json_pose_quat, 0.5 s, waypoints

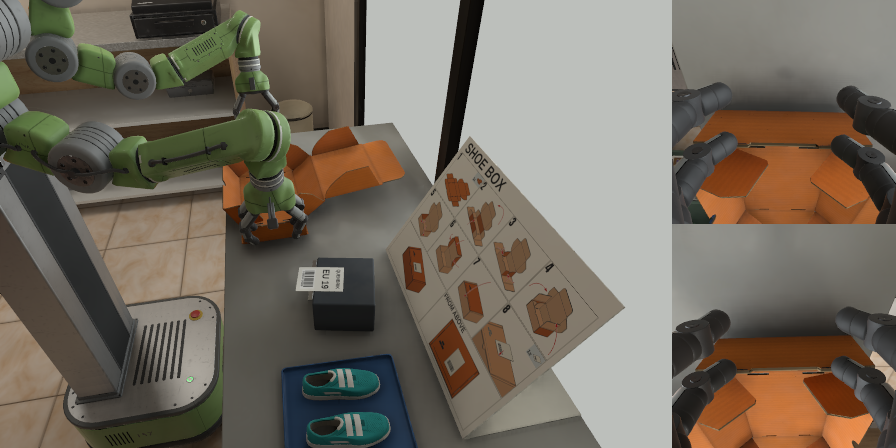R 467 -240 89, -1 25 -97, -100 -3 0, 65, tips 18 -41 147, 18 40 146, -18 41 147, -18 -42 146. L 454 245 91, 1 -25 -97, 100 3 0, 65, tips 18 41 147, 18 -41 147, -18 -40 147, -18 42 146. Base. Camera 483 -938 658, 12 77 -63, 98 -18 -2
{"right": {"position": [0.467, -0.240, 0.089], "rotation": [0.085, -0.711, 0.692, 0.090], "gripper": 0.065, "thumb": [0.018, -0.041, 0.147], "index": [0.018, 0.040, 0.146], "middle": [-0.018, 0.041, 0.147], "ring": [-0.018, -0.042, 0.146]}, "left": {"position": [0.454, 0.245, 0.091], "rotation": [0.091, 0.692, 0.711, -0.088], "gripper": 0.065, "thumb": [0.018, 0.041, 0.147], "index": [0.018, -0.041, 0.147], "middle": [-0.018, -0.040, 0.147], "ring": [-0.018, 0.042, 0.146]}, "base": [0.000, 0.000, 0.000]}

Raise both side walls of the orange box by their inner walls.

{"right": {"position": [0.465, -0.181, 0.124], "rotation": [0.087, -0.710, 0.692, 0.095], "index": [0.018, 0.041, 0.146], "middle": [-0.018, 0.043, 0.147], "ring": [-0.018, -0.042, 0.147]}, "left": {"position": [0.455, 0.185, 0.125], "rotation": [0.095, 0.691, 0.711, -0.092], "gripper": 0.066, "index": [0.018, -0.042, 0.147], "middle": [-0.018, -0.042, 0.147], "ring": [-0.018, 0.041, 0.147]}}
